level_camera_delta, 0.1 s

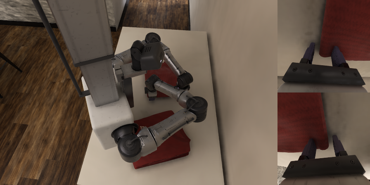R 60 1079 737, -1 99 12, 7 12 -99, 50. L 258 1079 752, -1 99 12, -8 -12 99, 50. Base. Camera 1905, -2 82 58, 100 3 0

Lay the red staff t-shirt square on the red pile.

R499501500 L500502500 B500500500
